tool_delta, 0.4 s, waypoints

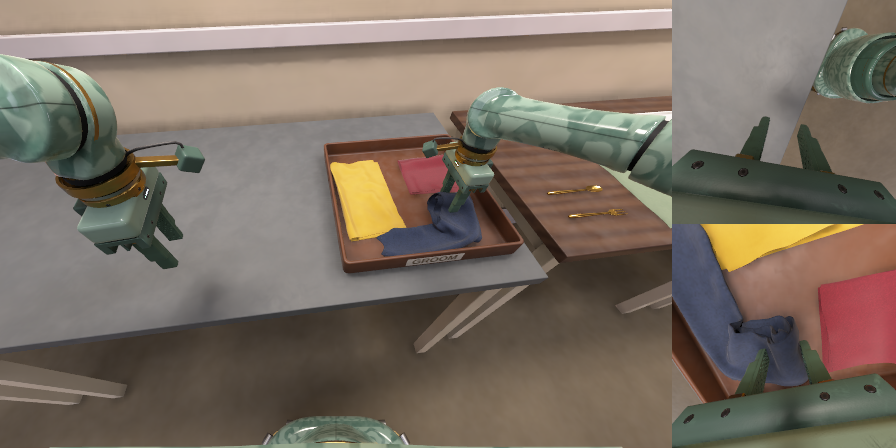R 268 442 421, -1 100 -1, -13 1 99, 44. L -246 322 209, 0 100 0, 22 0 -98, 40. Base. Head 0 52. Camera 486, 0 79 62, 100 0 0

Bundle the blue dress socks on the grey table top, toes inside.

R500500488500500500500 L500500500500500500500 E501501
